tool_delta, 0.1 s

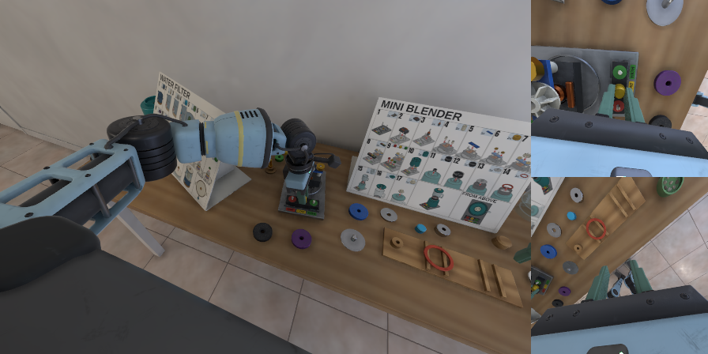R 441 339 114, 0 100 1, 61 1 -79, 38. L 113 497 370, 19 98 -8, -38 0 -92, 18. Base. Head 22 48. Camera 555, 0 74 67, 100 0 0

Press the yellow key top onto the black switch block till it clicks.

R501500501500500500500 L497500513500500500482 B500500500
